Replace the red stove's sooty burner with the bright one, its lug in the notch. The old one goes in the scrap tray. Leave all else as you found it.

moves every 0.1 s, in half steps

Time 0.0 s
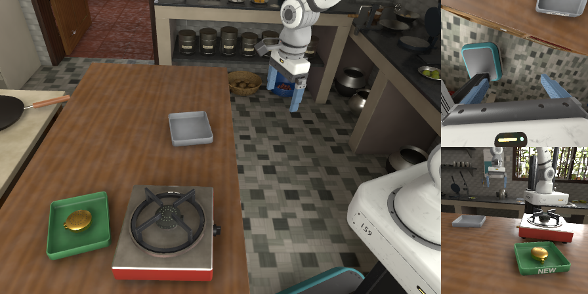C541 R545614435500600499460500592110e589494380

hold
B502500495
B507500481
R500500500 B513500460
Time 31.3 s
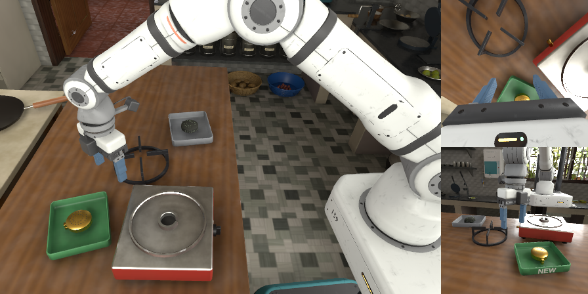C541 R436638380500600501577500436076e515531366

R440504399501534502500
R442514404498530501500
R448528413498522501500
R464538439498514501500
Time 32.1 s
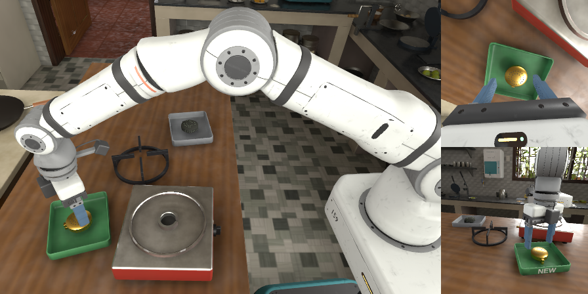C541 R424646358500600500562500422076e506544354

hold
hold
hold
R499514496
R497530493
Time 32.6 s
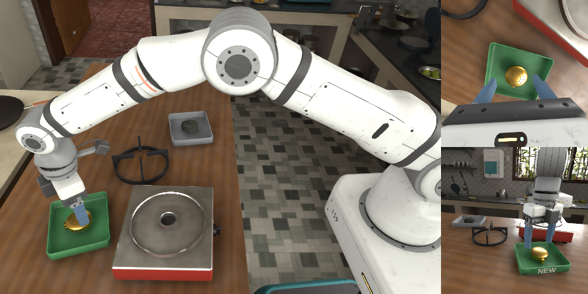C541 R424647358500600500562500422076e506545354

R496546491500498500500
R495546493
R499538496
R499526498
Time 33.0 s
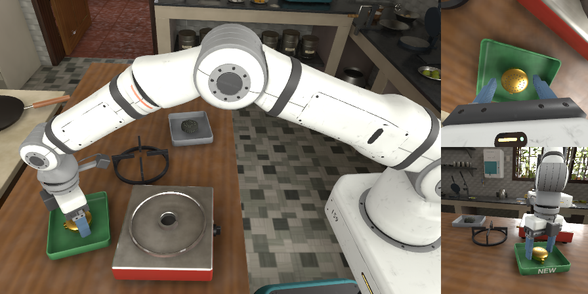C541 R423656357500600500563500422076e504550354

R502514499
hold
hold
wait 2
R500500500500500500460
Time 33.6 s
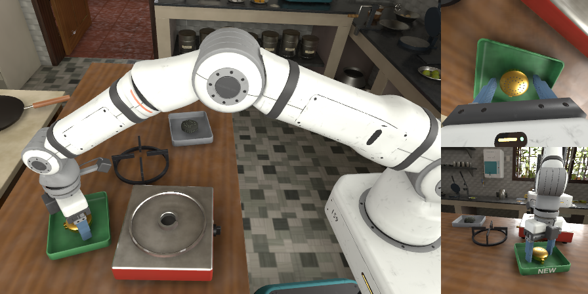C541 R423657357500600500563500422076e503551353

R500500500500500500460
R500500500500500500460
R500498500500500500460
R501498502500500500460
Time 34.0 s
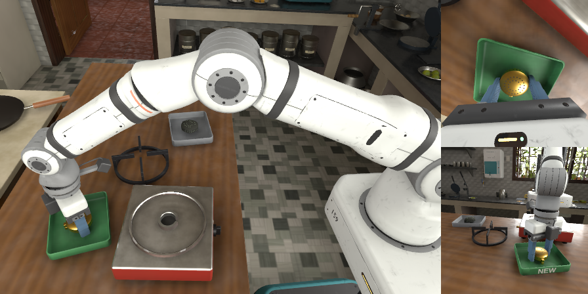C541 R423657357500600500563500422056e503552353

R501498502500500500490
R500496500500500500490
R500482500500500500490
R502464499500498500500
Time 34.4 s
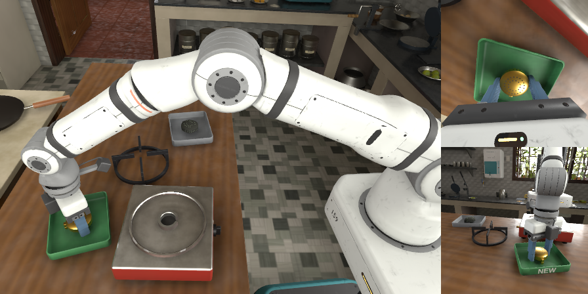C541 R423657357500600500563500422055e503551354

R506440500500482500500
R511426500500462500500
R515426499500442500500
R521440498499430498500
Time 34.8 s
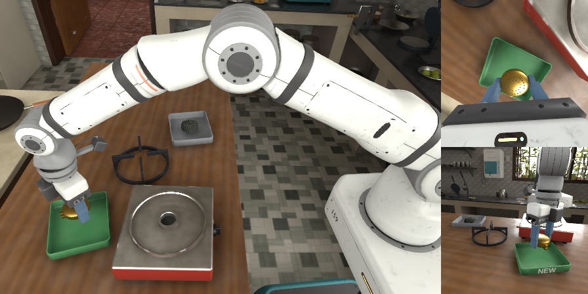C541 R425644357500600500579501439055e507542353

R529454497499426498500
R533460496499424498500
R541466495500424500500
R547474495500424500500
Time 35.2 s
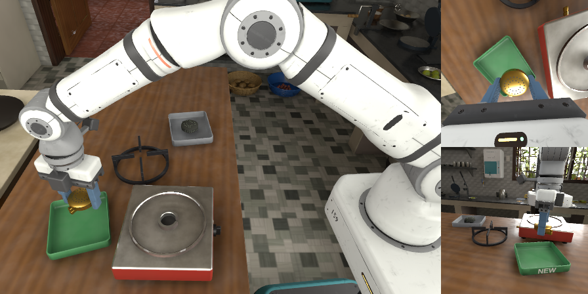C541 R431636356500600500599500487055e513532353

R552484495500424500500
R552490495499424498500
R552494495501424497500
R554496495502424499500
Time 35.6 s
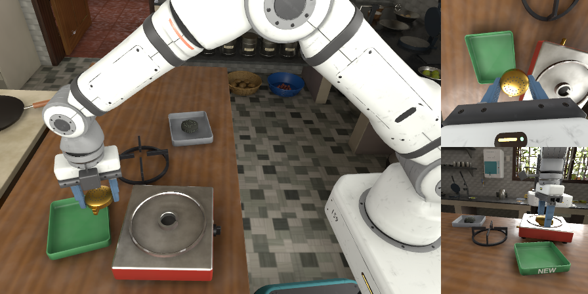C541 R441634355500600500592500538055e519523353

R553496493500424500500
R554498495499424498500
R554498495499424498500
R554498495499424498500
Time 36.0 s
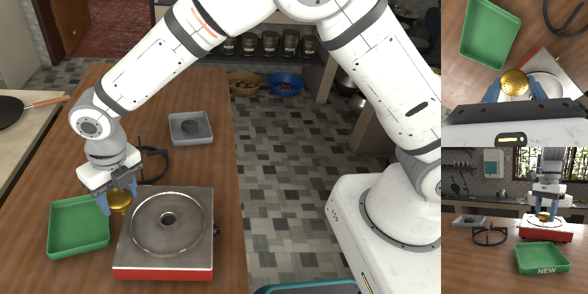C541 R452634354500600500560500580055e525517352

R553496493500424500500
R554500495500424500500
R554500495500424500500
R554500495500426500500
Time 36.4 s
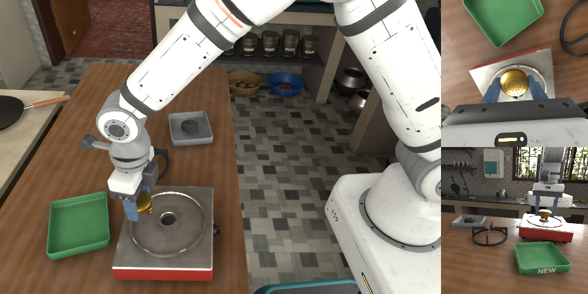C541 R463634353499600499512501599055e531511351

R560504494499428498500
R564508493501432497500
R552516495500454500500
R535522495500478500500
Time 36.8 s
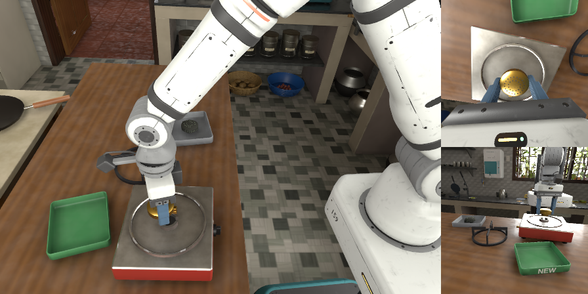C541 R474635352500600499468501595055e536507351

R516518498
hold
R500498500500500500500
hold
